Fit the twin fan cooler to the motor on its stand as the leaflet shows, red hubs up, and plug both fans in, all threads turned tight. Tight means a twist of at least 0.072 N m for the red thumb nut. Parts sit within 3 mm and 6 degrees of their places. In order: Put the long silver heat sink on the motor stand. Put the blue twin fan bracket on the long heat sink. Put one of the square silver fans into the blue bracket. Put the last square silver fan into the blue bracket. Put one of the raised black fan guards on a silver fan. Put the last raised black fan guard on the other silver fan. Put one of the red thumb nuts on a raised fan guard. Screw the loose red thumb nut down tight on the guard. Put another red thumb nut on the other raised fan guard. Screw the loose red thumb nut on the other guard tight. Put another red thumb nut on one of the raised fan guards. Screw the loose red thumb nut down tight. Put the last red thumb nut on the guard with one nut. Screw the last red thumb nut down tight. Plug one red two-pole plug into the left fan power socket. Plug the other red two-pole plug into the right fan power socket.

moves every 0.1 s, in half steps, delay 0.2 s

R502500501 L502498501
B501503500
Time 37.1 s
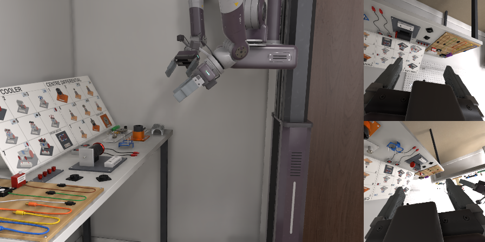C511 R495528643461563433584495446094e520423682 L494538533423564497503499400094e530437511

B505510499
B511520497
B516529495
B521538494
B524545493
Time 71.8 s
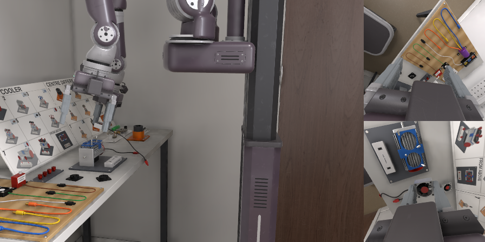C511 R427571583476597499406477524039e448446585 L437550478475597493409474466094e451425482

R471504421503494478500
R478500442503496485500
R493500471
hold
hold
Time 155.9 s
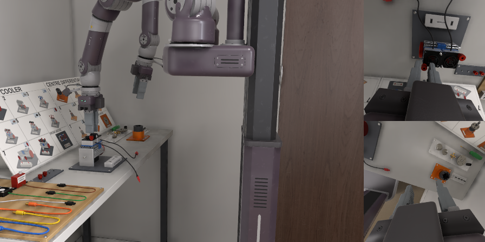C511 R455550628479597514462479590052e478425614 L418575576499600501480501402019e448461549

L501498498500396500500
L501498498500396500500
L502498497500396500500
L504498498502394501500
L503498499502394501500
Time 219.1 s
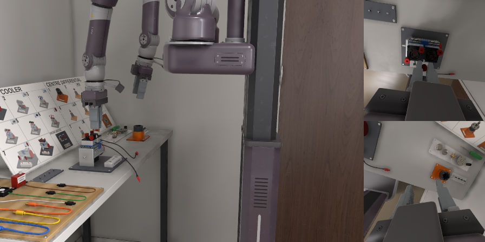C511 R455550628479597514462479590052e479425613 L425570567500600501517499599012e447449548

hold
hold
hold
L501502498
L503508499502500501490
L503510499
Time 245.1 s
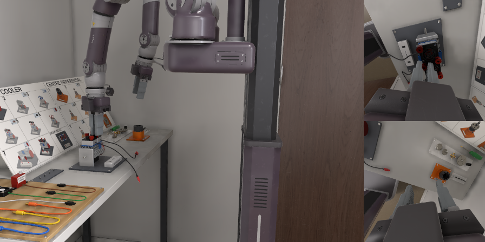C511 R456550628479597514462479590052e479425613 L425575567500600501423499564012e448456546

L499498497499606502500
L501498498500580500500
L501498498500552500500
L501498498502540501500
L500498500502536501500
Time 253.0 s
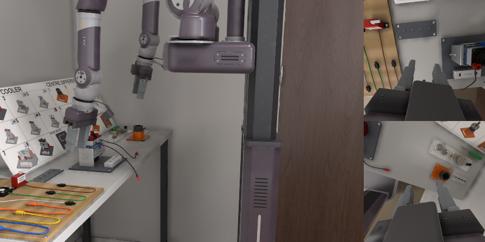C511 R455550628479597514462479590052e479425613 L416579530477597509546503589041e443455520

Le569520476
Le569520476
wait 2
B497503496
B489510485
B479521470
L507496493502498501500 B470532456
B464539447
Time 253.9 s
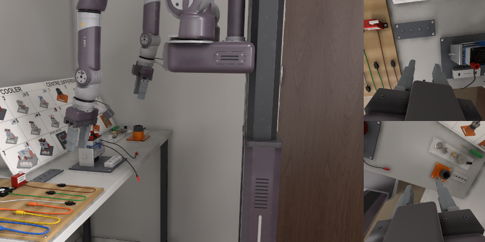C511 R458550628480597514464479591052e482425612 L417579531477597509547503588041e444455520

B461541443
B462540444
B467534452
B476525465
B486514480
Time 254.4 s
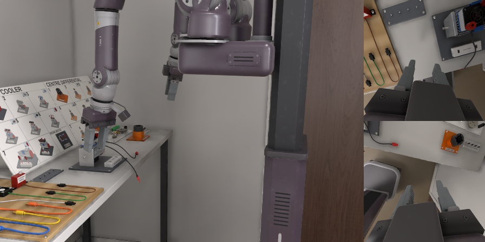C511 R492550615482597518482479596052e511425596 L433578528479597514562502578041e456455513

hold
hold
hold
hold
hold
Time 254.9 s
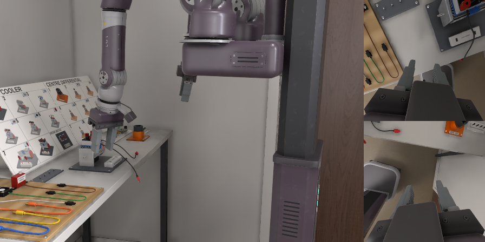C511 R502550610484597519488479597052e521426589 L437578527480597515568502573041e460455510

hold
hold
hold
hold
R490520486502500508497
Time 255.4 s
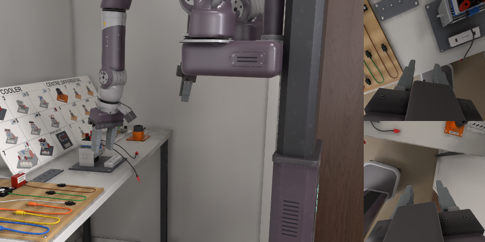C511 R502550610484597519488479597052e520425590 L437578527480597515568502574041e460455510

R476544470505500518494
R464564460505500525500
R456572454502498530497
R455578449500498533500
R454578446499496535496
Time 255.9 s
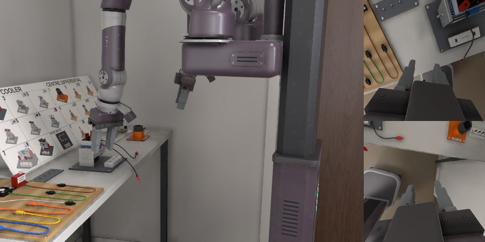C511 R497559605474594522491475596046e516435590 L437578527480597515568502574041e460455510

R458578444496496536500
R461576443491496535497
R465572441489494536500
R467568440487494534500
R473566439485492533500
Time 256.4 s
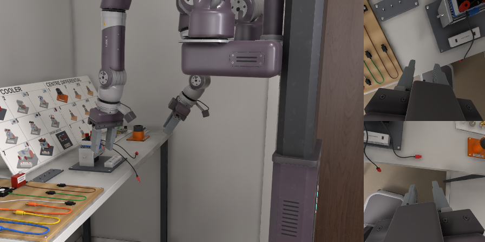C511 R485580592447583518496476597036e507464587 L437578527480597515568502574041e460455510

R476560441484490532500
R481556442481490533500
R485552442480490530500
R488550442479488529500
R491548441477486528500
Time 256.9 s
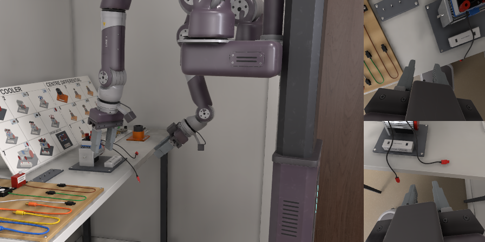C511 R477598577424564504495489599036e509494583 L437578527480597515568502574041e460455510

R491544444476486525500
R493542448479488522500
R496532459482490517500
R498522470486492510500
R499510483492494505500
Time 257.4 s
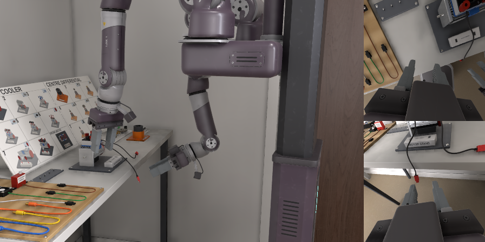C511 R474611563411543484485507599036e516518577 L437578527480597515568502574041e460455510

hold
R503500499500500500500
hold
R497500498500500500490
R476506494
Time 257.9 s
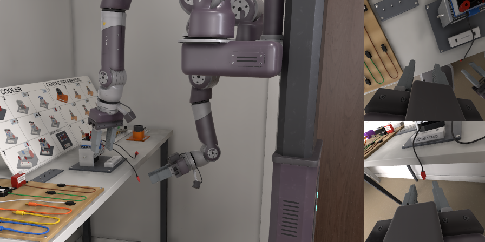C511 R474614559410538478481512597036e519524576 L437578527480597515568502574041e460455510

R458512491503500499488
R456514490
R466512490
R483504493
R497500498
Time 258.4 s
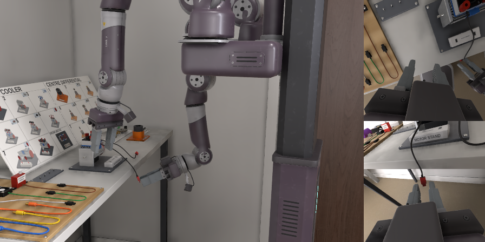C511 R465617557410538478481511598022e516526571 L437578527480597515568502574041e460455510

hold
R501498498500500500478
R501498498
hold
hold
hold
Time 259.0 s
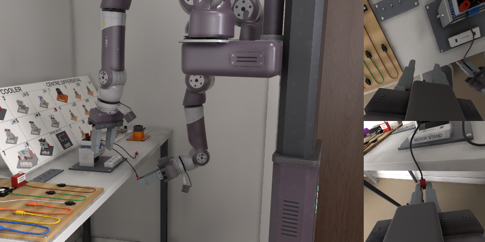C511 R464617556410538478481511598011e515527570 L437578527480597515568502574041e460455510

hold
R511472498
R518444495500498500500
R514424490501492503500
R503412485500484507500 L503494499
R490404482497476512500 L505468508
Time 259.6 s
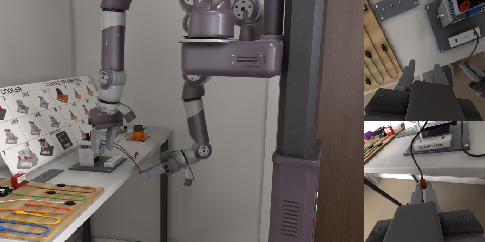C511 R466610556411539477480511597011e513521571 L437578527480597515568502574041e460455510

R477400480495470516500 L506436516
R467412481495468518500 L507410526505500503500
R460424481496468521500 L508402532507500504500
R454432482495468523500 L513416539498504496500
R452438483494472524500 L519442548488508485500
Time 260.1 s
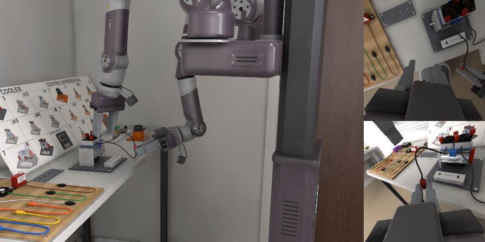C511 R461586551414528456457510590011e507503579 L438564531478596517568502574041e464444510

R452444485492474526500 L522470558481510478500
R454446487492476526500 L524490561478510476500
R468458491494482520500 L521498548482508481500
R478468493497488515500 L515498531487506487500
R489482495499494509500 L509498515493504493500
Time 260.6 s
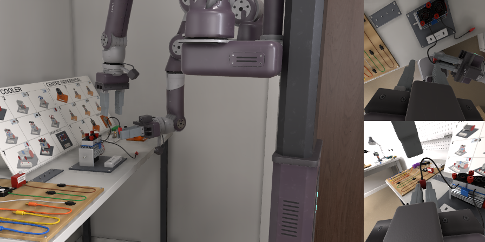C511 R448571547424506436436503577011e502500581 L443553545494600505573501568041e470435516

hold
R501498498
hold
hold
hold
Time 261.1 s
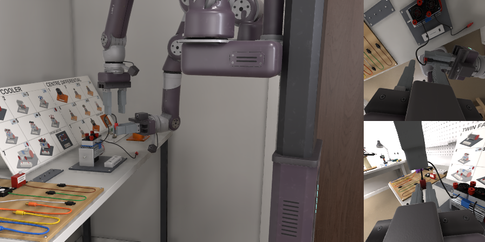C511 R446568547426502433433500574011e500500581 L444553548499600500575500567041e470438520

R501498498
R499498497 L501500496
hold
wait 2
L502522504500502500500
L503544507500502500493
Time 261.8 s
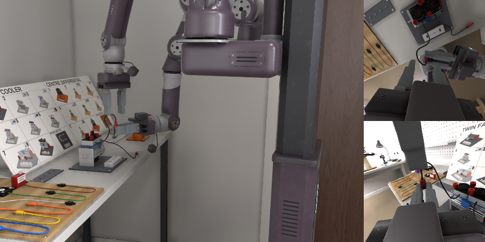C511 R446568546426502433433500574011e500500581 L444554548499600501575500567041e470438520

L501546506
L501536503
R501498498499500502500 L501520498
L502506497
hold
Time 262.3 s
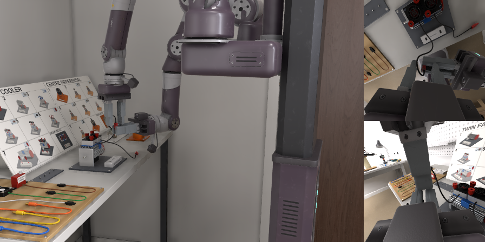C511 R445568547426502433433500574011e500500581 L444563550499600500575500566034e468445523

L502500497500500500466
hold
hold
hold
R503498499500500500500
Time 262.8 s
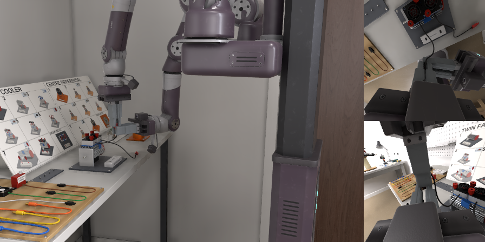C511 R445569547426501433433500574011e500501581 L444564549499600501575500566006e468446523

hold
hold
R501498498500500500513
hold
L501498498
hold
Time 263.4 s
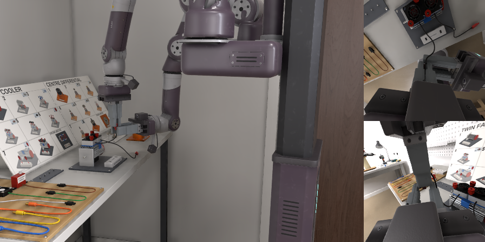C511 R446569546426501433433500574024e500500581 L444564549499600500575500566006e468446523

R516498513500500500506
R542498535
R556498546500498500504
R554498545
R539498532500500500500
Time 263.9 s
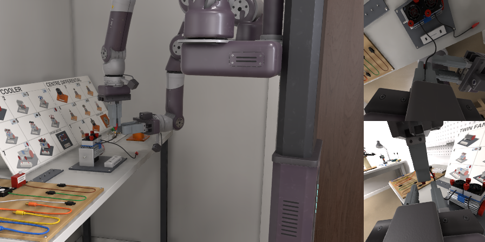C511 R451568551426502433433501574034e502500584 L444564549499600501575500566006e468446523

R518498512
hold
hold
R501498498
R501496503506500499500
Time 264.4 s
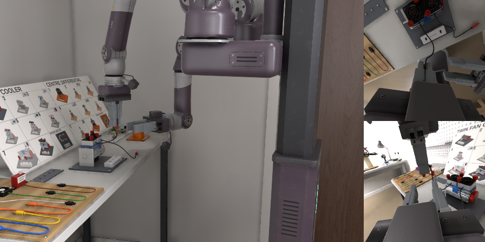C511 R457568557426502433433501574034e507499591 L444564549499600500575500566006e468446523

R496494507513502494500
R493494510522504488503
R490492515530504484500
R489490517533504483500
R489490517534502481500
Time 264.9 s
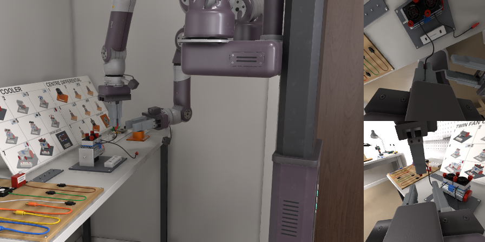C511 R456568559425514435434496575037e507493592 L444564550499600500575500566006e468446523

R491490518532502480500
R491490518532502480500
R491490518533500479504
R492490519533500479500
R491488521532498480500
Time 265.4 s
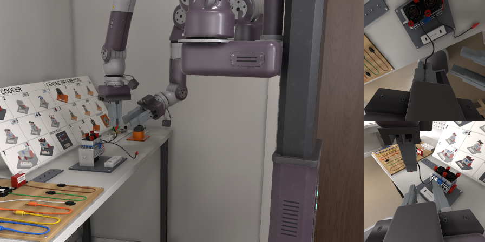C511 R453566564429545446434484573038e505473590 L444564549499600500575500566006e468446523

R494490520530498479500
R496490524531498478503 L499504502500496500500
R498492525531498478500 L493516507500486500500
R499492521525498483500e484462487 L490516508502484501500e496516502
R499496509 L495508504
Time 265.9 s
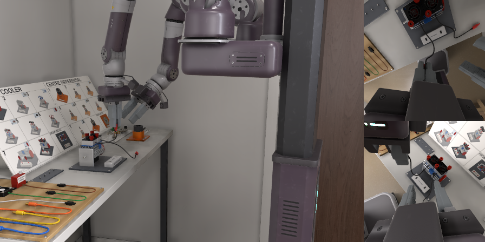C511 R452563571442572463429477566044e503456584 L444565550500600500573500568006e468447523

hold
hold
R503498499
hold
hold
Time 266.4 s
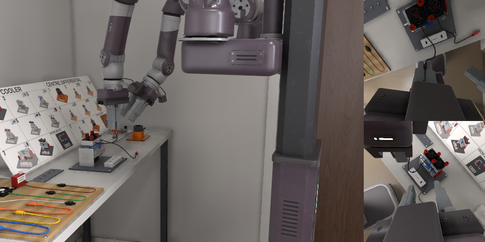C511 R451563573446578468427475564044e501451583 L443567551499600501570500572006e467450524

hold
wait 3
R503498507509500494500 L495508504501492498500
R504496519522498485500 L485526512499478497500
R506494530530496479500 L482538517500468500500
R506494538533496479500 L482540517502464501500
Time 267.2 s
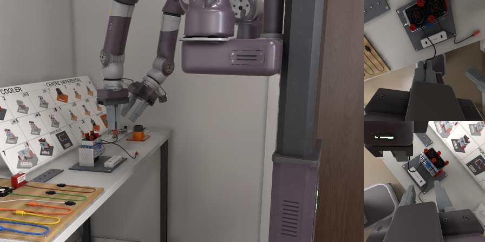C511 R452563574447579470427475563044e501451582 L442567552500600501568500573006e467451524

R513498542532496480500 L486542515500464500500
R517502547532496480500 L488544511500466500500
R518510550531492478500 L494546506500466500500
R519520548528488475500 L499546502502468501500
R516534541524482475500 L500540500502472501500
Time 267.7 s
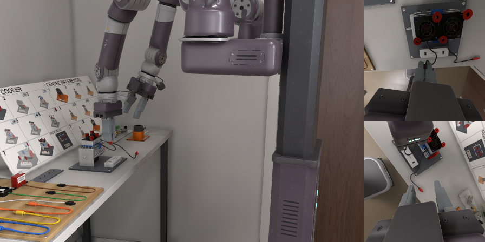C511 R454563585464593493419472552044e500444579 L438579556501600500541500591006e464464527

R513548535516478475500 L501530498500480500500
R510560528511474476500 L501518498500488500500
R506566523504470479500
R507570519500468481500
R509572515498468482500
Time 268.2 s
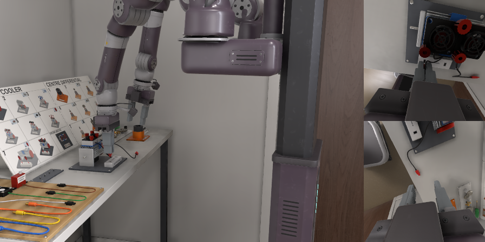C511 R457573596485599506407484532044e485449585 L437589556501600500520500598006e463474527

R506562513497472483500
R498546511495478482500e507562504
R493526507494488484500e506544502
Re507524500
Re506516502
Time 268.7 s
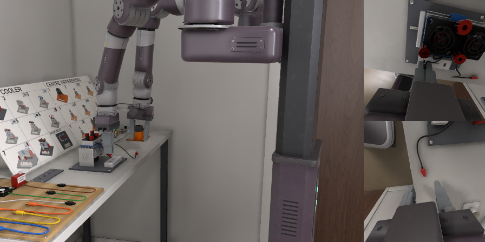C511 R460590600494600505400493506044e477464591 L437589556501600500520500598006e463474527

Re506520502
R502498497500500500500
hold
hold
L501502498499500497500
L500508500499500494500
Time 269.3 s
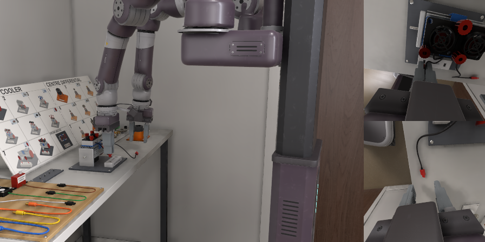C511 R459591600493600505400493505044e477465591 L437589556501600500520500598006e463474527

L498512499499500494500
L499512497
R504498498 L502508497
hold
L501500498
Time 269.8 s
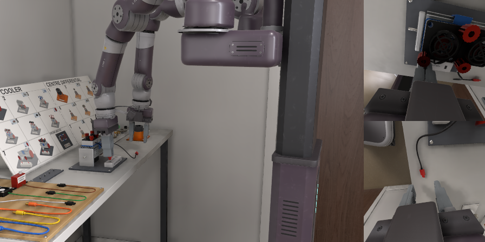C511 R459591600493600505400493505044e477465591 L437592556504600499520500598006e462478526

R504498498
hold
hold
L501500498
L501502498
L501502498
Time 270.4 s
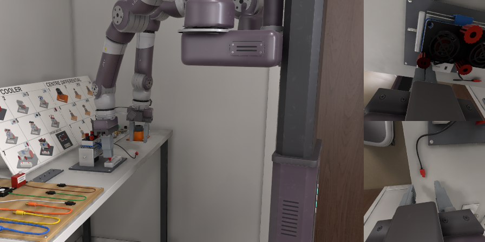C511 R459591600493600505400493505044e477465591 L437592556504600499520500598006e462479526

L501502498
L502504497
L504506498
L504506498501500498500
L502510497
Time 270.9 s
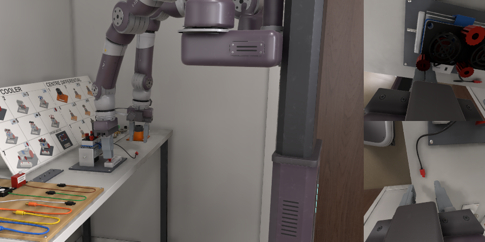C511 R459591600493600505400493505044e477465591 L437593556504600499520500598006e463480526

L501510498
L501510498
hold
hold
hold
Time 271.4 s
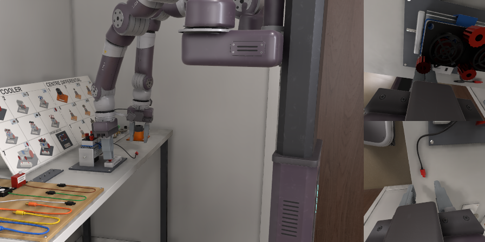C511 R459591600493600505400493505044e477465591 L437594556505600500520499598006e462481526

L501510498
L501512498
L501514498
L501516498
L501518498
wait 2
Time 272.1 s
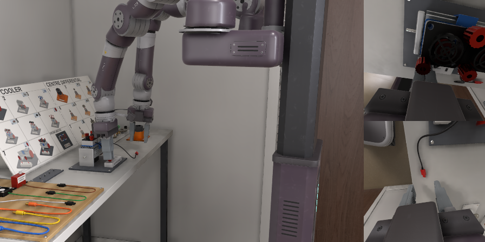C511 R459591600493600505400493505044e477465591 L437594556505600499520499598006e462482526

hold
R500498500
R499498504503500499500
R497500508
R498500511504500498500
R498500513505500496500
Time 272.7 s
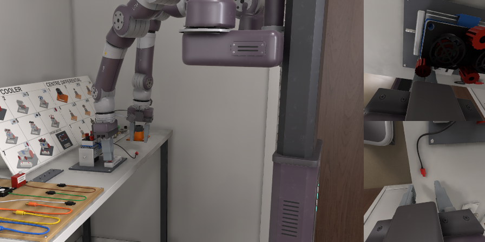C511 R459590600494600506400493505044e477465591 L437595556505600500520499598006e462482526

R500500512503500495500
R501500506500500493500
R502500501498500492500
R501500496494500491500
R499500490493500493500
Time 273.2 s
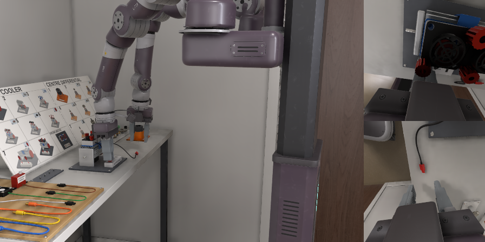C511 R459591603497600509400496505044e477466591 L437595556505600499520499598006e462482526

R497502486492498497500
R497500486491498499500
R498500489493500500500
R495500492496500499500
hold
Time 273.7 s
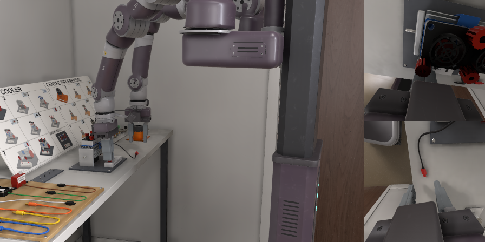C511 R459591600501600502400501504044e477467591 L437595556505600500520499598006e462482526

hold
hold
R501522498500498500480 L501506498
R501546496 L501502498
R501548496 L501500498
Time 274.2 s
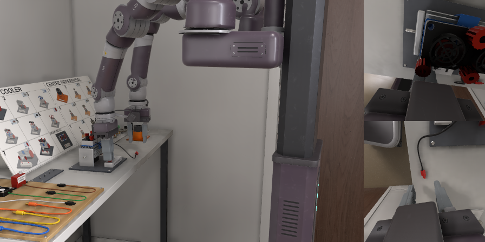C511 R458592600501600501400501504041e477467591 L437595556505600500520499598006e462482526

R501536498
R504520498
hold
hold
R500498500500500500476 L501500498502500501514
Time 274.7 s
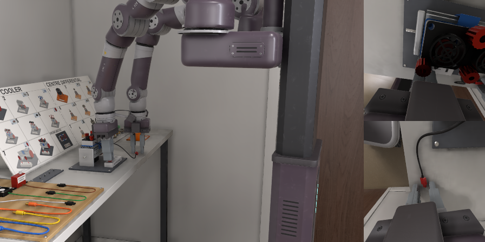C511 R459602599502600500400502503024e477478590 L437595556505600500520499598006e462482526

hold
R501498498
hold
L501494498
L501472498
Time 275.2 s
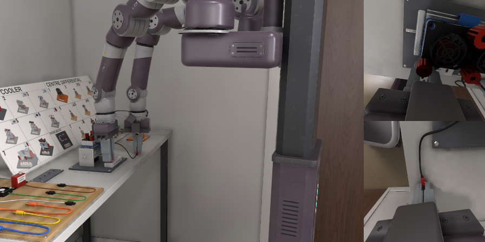C511 R459602599502600500400502503006e478478590 L437595556505600500520499598020e462482526

L501452498
L501448498
L504456498
L501474498
L501490498
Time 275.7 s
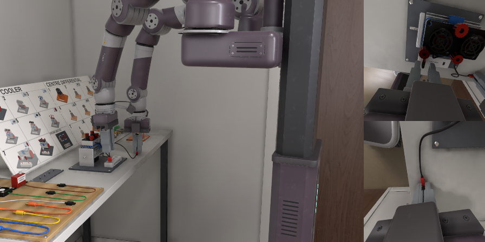C511 R459602599502600500400502503006e478478590 L437586556504600501520499598020e462473526

hold
hold
R499472497502502504500
R498448499505504508500
R496450495506508513500
R494462491506514520500
